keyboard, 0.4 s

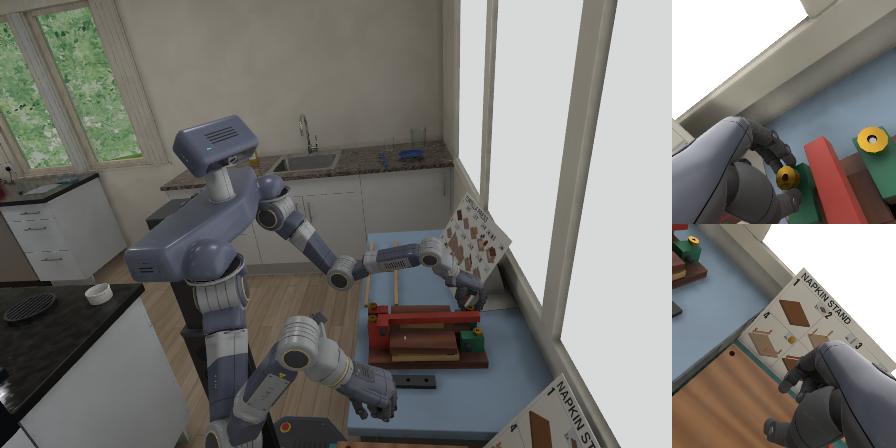R -7 644 493, 0 100 0, 100 0 4, 18, tips 15 24 125, 16 69 125, 7 44 74, -10 40 66, -22 39 59. L 314 787 931, 0 100 0, -100 0 -2, 22, tips 15 -30 124, 25 -67 126, 6 -66 125, -10 -40 64, -21 -40 57. Base. Camera 887, -6 43 90, 99 13 0

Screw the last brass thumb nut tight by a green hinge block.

R> x1 L> d1 s1 q36 x4 thumb -1 -1 0 index -1 6 -1 ring 1 0 3 little 0 1 3
